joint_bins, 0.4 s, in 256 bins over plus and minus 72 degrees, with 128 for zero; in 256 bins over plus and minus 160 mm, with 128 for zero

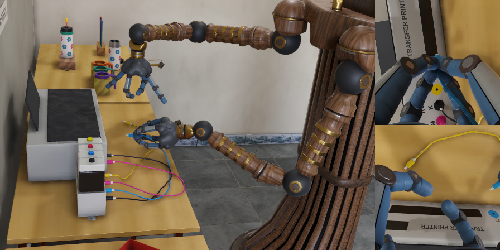R joints 56 83 -83 95 83 -97 -6, 719 -364 171, 1 0 -100, 71 70 1, 25, tips 0 -23 163, 145 0 158, 0 22 163, -143 0 160. L joints 8 14 -47 103 -2 -38 57, 744 -188 71, 80 -54 -27, -55 -47 -68, 1, tips 0 11 179, 9 1 179, 0 -10 179, -12 -1 179. Torso joints 341. Base. Camera 1213 1594 959, -33 -85 -41, -94 32 9

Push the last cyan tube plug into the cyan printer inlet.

130 128 128 128 128 127 125 33 128 128 128 128 128 128 128 128 128 128 128 128 106 136 142 114 81 118 176 0 128 128 128 128 128 127 128 129 127 129 128 127 128 128 128 128
